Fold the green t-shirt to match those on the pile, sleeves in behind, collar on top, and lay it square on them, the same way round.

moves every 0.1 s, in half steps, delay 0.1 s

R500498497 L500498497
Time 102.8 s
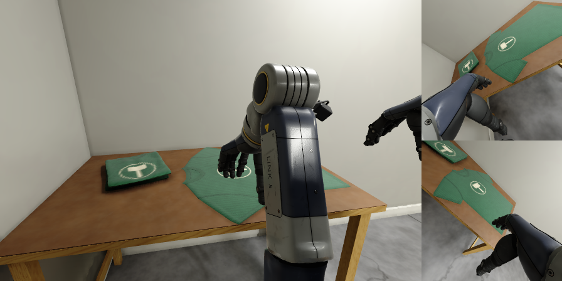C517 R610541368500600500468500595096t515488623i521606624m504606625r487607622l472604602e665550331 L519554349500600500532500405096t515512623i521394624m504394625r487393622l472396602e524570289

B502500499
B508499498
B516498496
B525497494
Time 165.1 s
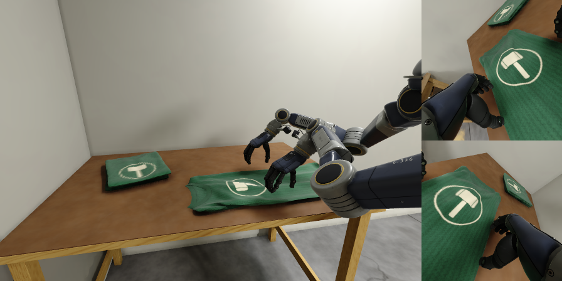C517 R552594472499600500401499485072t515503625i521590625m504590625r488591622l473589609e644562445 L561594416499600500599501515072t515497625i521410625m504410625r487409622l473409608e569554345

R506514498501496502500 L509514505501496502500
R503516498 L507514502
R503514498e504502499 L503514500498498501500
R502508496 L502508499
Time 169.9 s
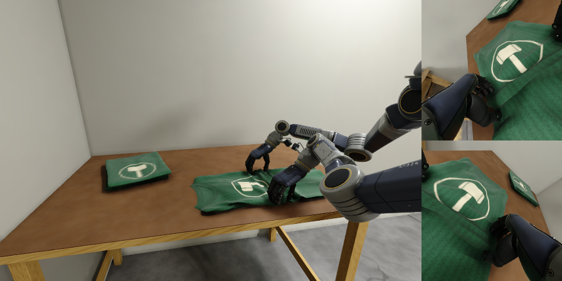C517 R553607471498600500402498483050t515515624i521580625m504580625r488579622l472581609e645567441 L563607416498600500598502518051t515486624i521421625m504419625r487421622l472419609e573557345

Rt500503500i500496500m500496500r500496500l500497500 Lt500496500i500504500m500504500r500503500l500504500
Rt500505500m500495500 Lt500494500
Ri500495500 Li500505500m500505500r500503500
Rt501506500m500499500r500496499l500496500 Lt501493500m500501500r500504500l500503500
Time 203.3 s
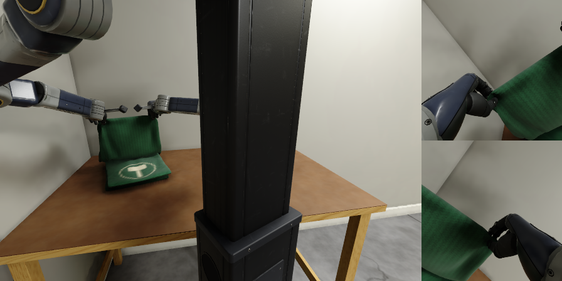C517 R421547503471578555463438569003t514543622i523560626m504561628r487552622l473553609e523531436 L372547476471578555537562431000t519455621i517438626m503443625r487449622l472446609e378499356

R517524474 L515524473
R512514483 L512514483
L505504493
hold
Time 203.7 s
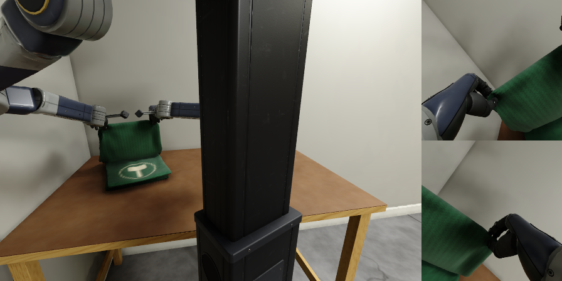C517 R424551499471578555463438569003t514543622i523560626m504561628r487552622l473553609e525534433 L374551472471579554537562431000t519455621i517438626m503443625r487449622l472446609e379502353

hold
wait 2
R502498499
R502500499 L502498499
hold
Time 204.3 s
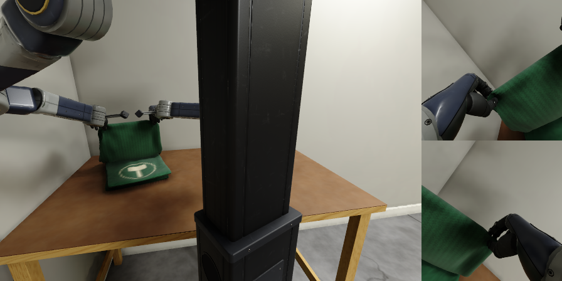C517 R423551500471578555463438569003t514543622i523560626m504561628r487552622l473553609e525534433 L373551472471579554537562431000t519455621i517438626m503443625r487449622l472446609e379502354

hold
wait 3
R509512485 L510512487e503506495
R516526472498500501500 L517526474e506516485
R518530468 L518530468
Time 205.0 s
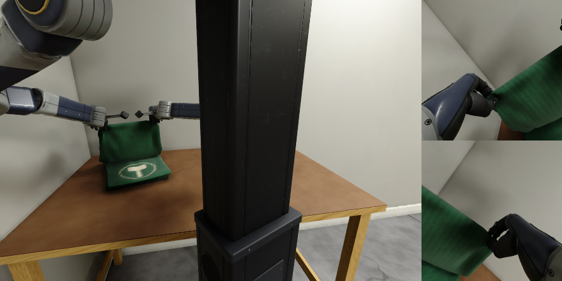C517 R424553498471579555463438569003t514543622i523560626m504561628r487552622l473553609e527535430 L374553471471579554538561431000t519455621i517438626m503443625r487449622l472446609e380504352

R518528468 L517528469
R518530471499500498500 L518530471
R517530474 L518530471499500498500
R517530474 L516528472e508514484
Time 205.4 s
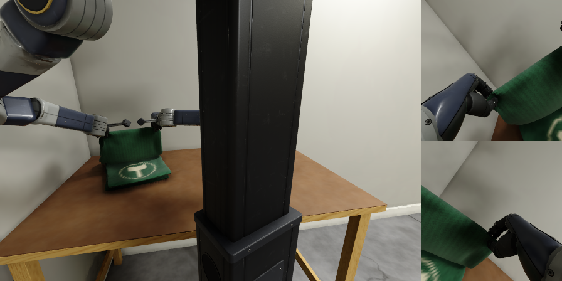C517 R428560491471579554462439570003t514543622i523560626m504561628r487552622l473553609e530538424 L378560464471579554537561431000t519455621i517438626m503443625r487449622l472446609e382509346

R516530472 L515528473
R515528473 L516528475
R516528475 L516528475
R516528475 L514528476
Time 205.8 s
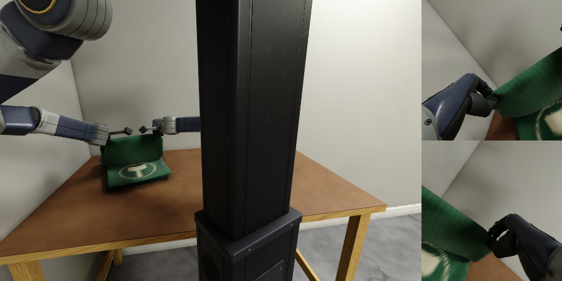C517 R431567486471579554462439570003t514543622i523560626m504561628r487552622l473553609e532540417 L381567459471579554538561430000t519455621i517438626m503443625r487449622l472446609e385513342

R514526476 L513528475497500500500
R513526477497500500500 L514526476e508508491
R514528479 L513526477e507508492
R514528479 L511528479
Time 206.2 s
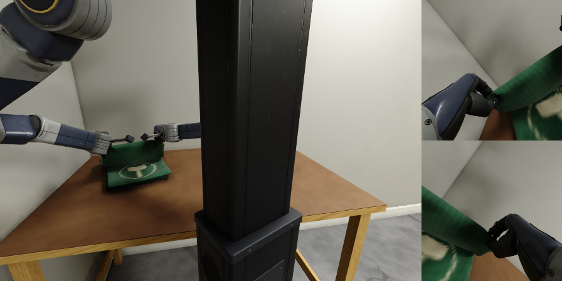C517 R433573481471580553462440570003t514543622i523560626m504561628r487552622l473553609e534541412 L384573453471580553538560430000t519455621i517438626m503443625r487449622l472446609e387515339

R514526479 L514526479
R514524479 L514524479
R514526479 L512526480499500498500
R512526480 L511526481
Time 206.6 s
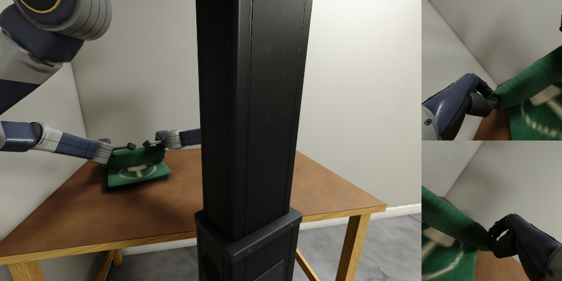C517 R436579476472580553462440570003t514543622i523560626m504561628r487552622l473553609e536542406 L386579449472580553538560430000t519455621i517438626m503443625r487449622l472446609e389518337

R511526481499500498500 L511524481
R512524483 L511524481
R512522483 L511522481
R510520484 L512520483
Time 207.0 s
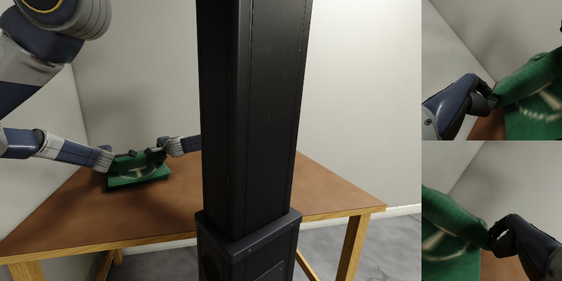C517 R438585472472580552462441571003t514543622i523560626m504561628r487552622l473553609e536542403 L388585445472580552538559429000t519455621i517438626m503443625r487449622l472446609e391520335

R509520483 L510520484497500500500
R510520484497500500500 L509518485e502502503
R509518485 L509516485e502502503
R510516487 L509516485
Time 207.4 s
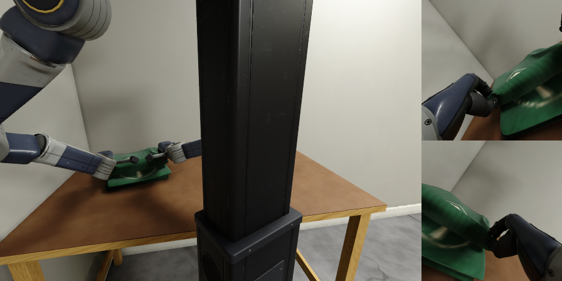C517 R440590469472581552461441571003t514543622i523560626m504561628r487552622l473553609e537542401 L390589442472581552538559429000t519455621i517438626m503443625r487449622l472446609e392521335

R509516485 L507516487
R510514487 L507514487
R509514488 L509514488499500498500
R510514490497500500500 L507514489
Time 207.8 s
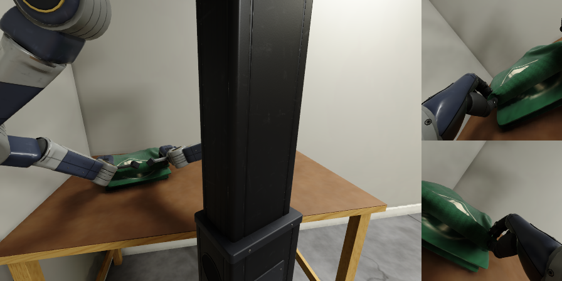C517 R441593466472581552461442571003t514543622i523560626m504561628r488552622l473553609e537542398 L391593439472581552539559429000t519455621i517438626m503443625r487449622l472446609e393522334

R507510489 L507512489
R505506493
hold
hold
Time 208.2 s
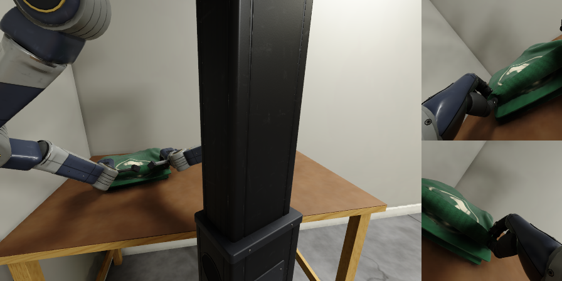C517 R442595465472582551461442572003t514543622i523560626m504561627r488551622l473553609e537542397 L392595438473581551539558428000t519455621i517438626m503443625r487449622l472446609e394522334

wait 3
Ri497479492 L503500498
R503500498t504519491i498483493m500488494r500501500l499502500 Lt499484493i503519494m501506497r500498500l500498500
R503502498t502504498i499493497m500495496r500506500l499507501 L503502498t497499500i503509497m501500499r500493500l500494500
R505502496t502493502i500499499m500499498r500510500l499509500 Lt495510503i503502499m501496500r500490500
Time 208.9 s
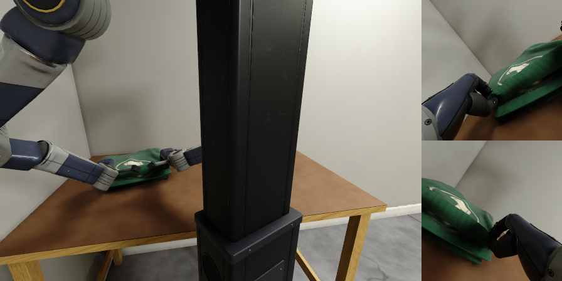C517 R442595465472582551461442572003t513542622i521560626m504561627r488552622l472554609e537542397 L392595438473581551539558428000t520455622i519438627m503443625r487448622l472445609e394523334

Rt501487502i499505499m500504498r500508499l500509500 L505500496t494516503i501497499m500492500r501493499l500493500
R505500496t501490502i500503500m500502499r500507500 L503500495t495512502i501500499m500496500r500495500l500494500
R505500496t501487500i500508499m500507499r500509500l501508500 L503498495t497514500i501494499m500493500r500492500l500490500
R503500495t500493500i500503500m500503500r500506500l501505500 L503498495t499504500i500498500m500498500r500495500l500495500
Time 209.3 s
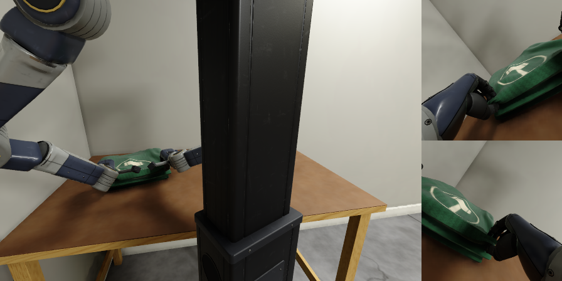C517 R442596464472582551461442572017t515531624i521564625m504564625r488562622l472564609e537542396 L393596437473582551539558428017t515469625i521437625m504437625r488439621l472437609e394523333

R505500493t500489500i500506500m500506500r500507500l500507500 L503500495t500509499i500493500m500494500r500492500l500492500
R505500493t500490500l500505500 L503498495t501503500i500496500m500497500r500496500l500496500
R507498492t500487500i500505500m500505500r500505500l500506500 L505498491t501504500i500494500m500494500r500494500l500494500
R508494491t500496500i500504500m500504500r500504500l500505500 L507496489497500500500
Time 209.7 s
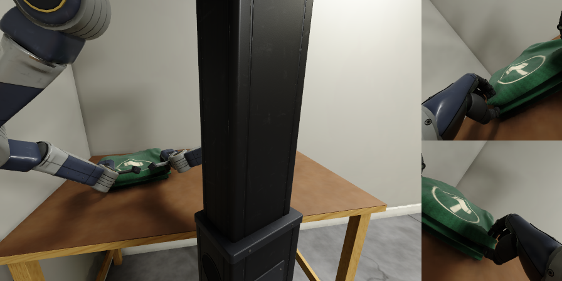C517 R443596463472582550461443572035t515520624i521570625m504570625r488570622l472572609e538542394 L393596436473582551539558428031t514477624i521431625m504431625r487430622l472429609e394522332

R510494487499500498500i500504500m500504500r500504500l500504500 L509494485t500503500i500496500m500495500r500495500l500495500
R512494483498500497500t500501500i500504500m500504500r500505500l500504500 L509492483497500500500t500503500i500497500
R512492483496500498500e498496458 L508490481496500498500t500504500i500496500m500497500r500496500l500496500
R512490483496500498500t500498500i500503500m500503500r500504500l500503500 L508490481496500498500m500497500r500497500l500497500
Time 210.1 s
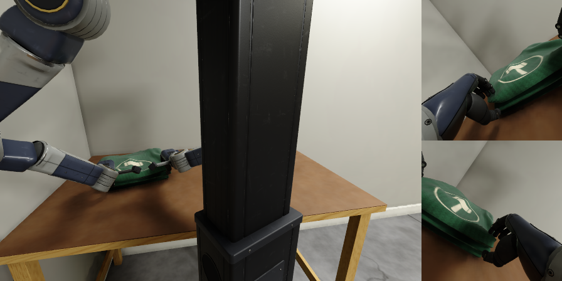C517 R445595460474583549460444573042t515518624i521575625m504575625r487576622l472578609e538542386 L395594433473583549539556427039t515480624i521426625m504426625r487425622l472423609e393521329

R513484485496500498500r500502500 L506486482495500497500t500503500i500497500m500497500r500497500l500497500
R513480485493500498500t500497500i500503500m500503500r500502500l500503500 L506480482493500495500t500503500i500497500m500497500r500497500l500497500
R513474485492500496500 L508474481492500496500t500503500
R515470486491500495500t500497500i500503500m500503500r500503500l500503500 L508470481491500495500t501503500i500497500m500497500r500497500l500497500
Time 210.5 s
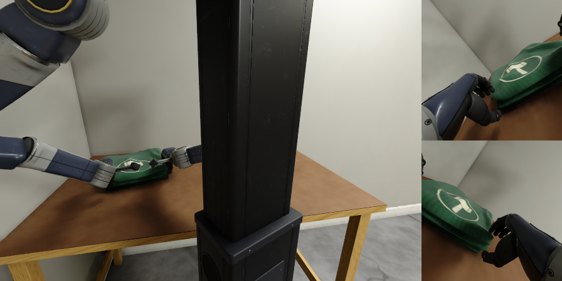C517 R447591457475586545459449575048t515516624i521578625m504578625r487579622l472581609e537539376 L396591429476586546541552425046t514484624i521422625m504422625r487421622l472419610e391518325

R514466489491502495500r500502500 L506466485491500495500
R511464494491502495500t500497500i500502500m500502500r500503500l500502500e486488465 L503464490489500496500t500503500i500497500m500497500r500498500l501498500
R509462498491500495500 L499462496488500494500t500502500
R508460504489500493500t500498500i500502500m500502500r500502500l500502500 L500460500488500494500t500503500i500498500m500498500r500498500l500498500
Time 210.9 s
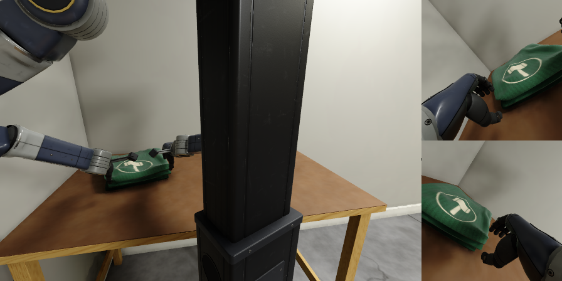C517 R450584454480590539458456579053t515513624i521581625m504581625r487581622l472583609e535537368 L397584425479590539543544421053t515487624i521419625m504419625r487419622l472417610e386511323

R508460504488500494500 L498458501488500494500
R508458504488500494500t500498500i500503500m500502500r500502500l500502500 L497456500488500494500t500502500i500498500m500498500r500497500l500498500e467452516
R507454505488498494500i500502500 L497452500488500494500r500498500e465446520
R507450505487500493500t500498500i500502500m500502500r500502500l500502500 L494452499488500494500t500502500i500498500m500498500r500498500l500498500e466442521
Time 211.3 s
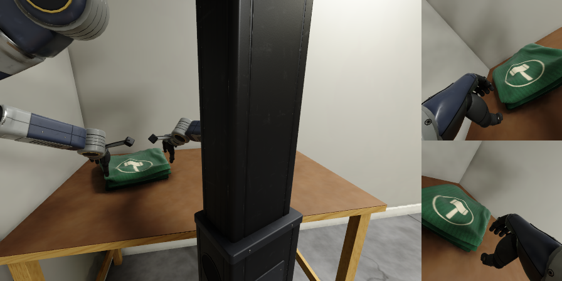C517 R451575455484594531456465583057t515511624i521583625m504583625r487583622l472586609e535538373 L396575425483594530545534417057t515489624i521417625m504417625r487416622l472414610e379501326

R505448506487500493500 L493450501487500493500
R505446509487500493500t500498500i500502500m500502500r500502500l501502500 L493446501487500493500t500502500i500498500m500498500r500498500l500498500
R505444509485500494500 L493442501487500493500
R507448509487500493500 L493446501487500493500e476420524
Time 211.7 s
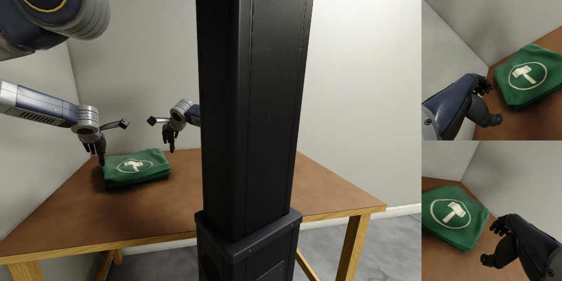C517 R451564456489597521454476586061t515509624i521585625m504585625r487585622l472588609e536542390 L394564425489597521546524415061t515491624i521415625m504415625r487414622l472412609e373487331

R507468505491500495500 L497466500491500495500e485442520
hold
hold
hold
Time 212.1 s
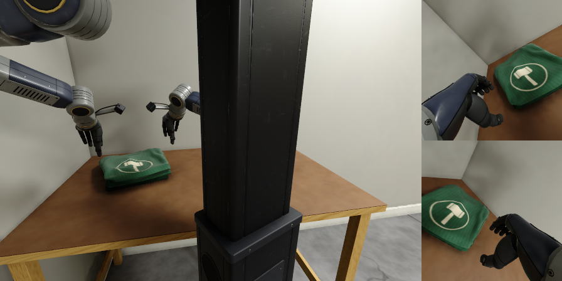C517 R452558458492598515454482587062t515508624i521586625m504585625r487586622l473589609e538542402 L393558425492598515547517413062t515492624i521415625m504415625r487414622l472412609e371479333

R503498498
hold
hold
L502500503
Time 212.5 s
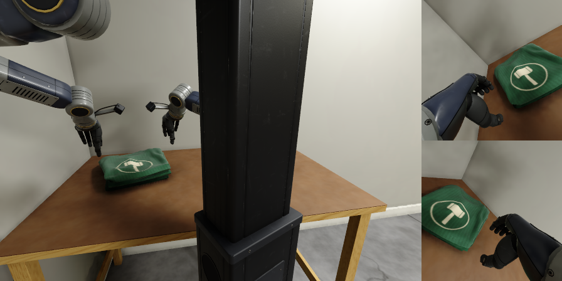C517 R452558457492598516454482587062t515508624i521586625m504585625r487586622l473589609e538542401 L393558425492598515547517414062t515492624i521415625m504415625r487414622l472412609e371480333

hold
hold
hold
R498496520t500498500i500502500m500502500r500502500l500502500 L488494514t500503500i500498500m500498500r500498500l500498499
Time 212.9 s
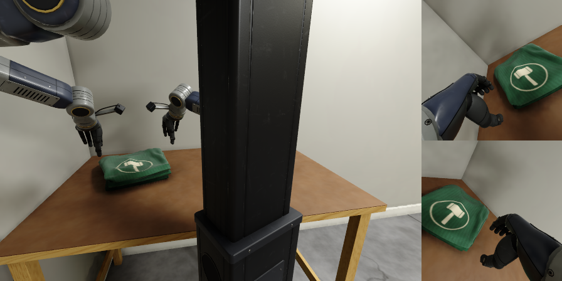C517 R452558457492598516454482587062t515508624i521586625m504585625r487586622l473589609e538542401 L393558425492598515547517414062t515492624i521415625m504415625r487414622l472412609e371480334

R492492542499500498500t500496500i500503500m500504500r500504500l500503499 L472490532t500504500i500496500m500496500r500496500l500497499
R491490553i500504500r500504500 L467490539497500500500t500504500
R489488554497500500500t500497500m500503500e496480579 L468490540t500504500i500496500m500496500r500497500l500495498e496468536
R490488549t500497500i500503500m500503500r500503500l499504499e493480569 L468488537499500498500t500503500i500497500r500497500
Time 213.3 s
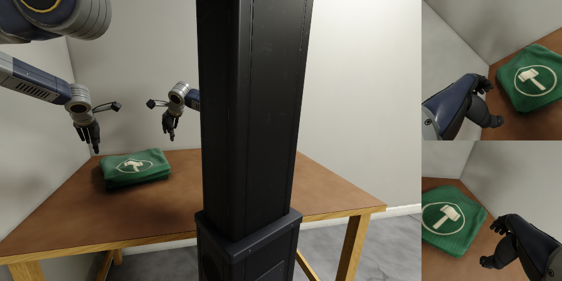C517 R450557468493599514453484587070t515505624i521589625m504589625r487590622l473590609e537539419 L386557433492599514547516413070t515496625i521411625m504410625r487410622l472409609e370475340

R492488545t500497500i500503500m500503500r500503500 L470488533499500498500t500504500i500496500m500496500r500496500l500496499
R490488543497500500500t500496500i500503500m500504500r500504500l499505498 L471488531
R489486544i500503500l500503499 L469486532497500500500t500504500i500496500m500496500r500496500l499495498
R489488544499500498500t500497500i500503500m500503500r500503500l500503499 L469488535
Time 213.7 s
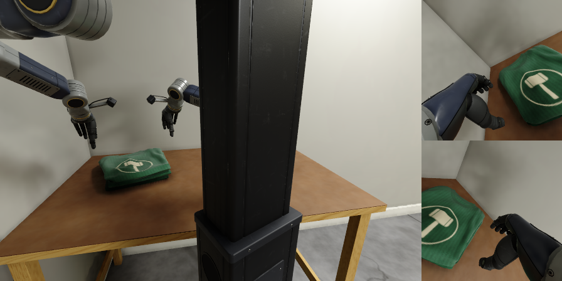C517 R447554478493599513453486587077t515501624i521593625m504593625r487594622l472595607e535535430 L378554441493599512547514413078t515500625i521406625m504406625r487406622l472405607e370469346

R489488544497500500500t500497500i500503500m500503500r500503500l500502499 L470490536497500500500t500503500i500497500m500497500r500497500l500497499e505472539
R489488544497500500500t500497500i500503500m500503500r500503500l500502499 L471488535e506470541
R490488543t500497500i500503500m501503500r500503500l500502499 L473488534499500498500t500503500i500497500m500497500r500497500l500497499
R490488543499500498500t500497500i500503500m501503500l500504498 L473488531498500497500
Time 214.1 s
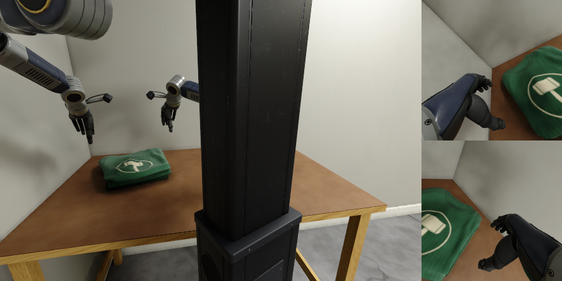C517 R444552488494599511453488587085t515497624i521597625m504597625r487597622l472596607e532530439 L372552449494599511547512413085t515503624i521403625m504403625r487403622l472402606e371463355

R488488540497500500500t500497500i500503500m500503500r500503500l500504498 L473486531497500500500t500503500i500497500m500497500r500497500l500498499
R488488540497500500500 L472488532497500500500l500498499e511486537
R488490540497500500500t500497500i499502500m500503500r500503500l499504498 L472490532t500502500i500498500m500497500r500497500l500497498e507504525
R490490539497500500500 L473488531497500500500e505514519
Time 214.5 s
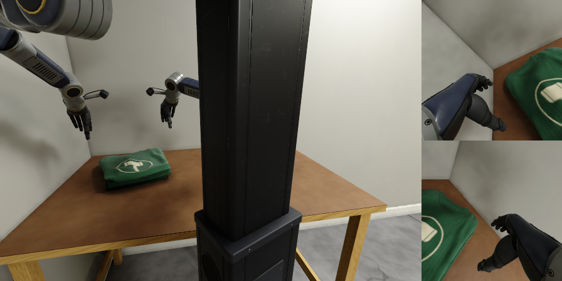C517 R441550497495600508453491588092t515493624i521600625m504600625r487600622l473598606e528525446 L365550456496600509547510412092t515507624i521399625m503400626r487399622l472401605e373460361

R490488539498500497500t500497500i500502500m500503500r500503500l499504498 L475488530496500498500t500502500i500498500m501497500r500497500l500497498e505518519
R488488537498500497500 L475488530
R488488537497500500500t500498500i500502500m500502501r500503500l500504498 L475488530497500500500t500502500i499498500m500497500r500498500l499495498
R490488536497500500500m500502500 L477488528496500498500
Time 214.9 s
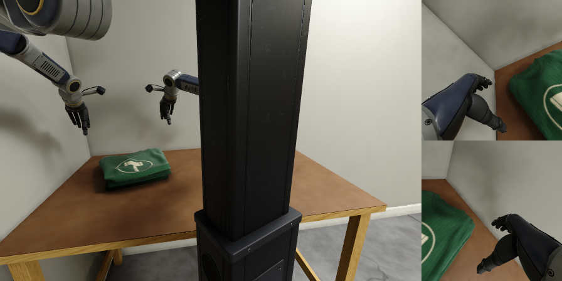C517 R438548506497600506453494588096t515490624i521603625m504603625r487604622l472601604e523519451 L359548463497600506547506412096t515509624i521397625m504397626r487396622l473400605e374463366

R490488536496500498500t500499499i500502499m500502500r500502500l500503498 L477490528496500498500t501503499i500498499m500498499r500498500l499496498
R487488535496500498500t500499500e477464526 L478488530496500498500m500499500
R489488534496500498500t500499500i500503499m500502500r500502500l500502499 L477488528496500498500i500496499m500498500r500498500l500498499
R489488534496500498500t500499500 L478488527496500498500
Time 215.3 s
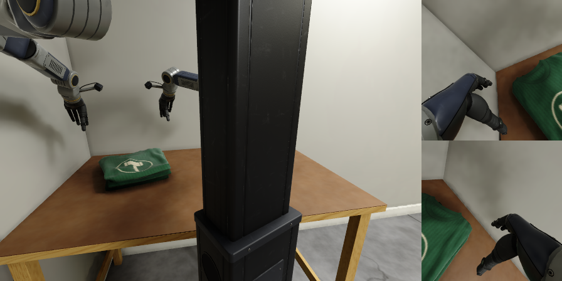C517 R435545514499600502453498588096t515489623i521602626m504605625r487606622l473602604e518512456 L353546470499600502547502412096t516511623i521398625m504395625r487394622l472396603e376467372

R489490531496500498500 L481490525
R495492517 L488494514497500500500
R501496504
R503498498
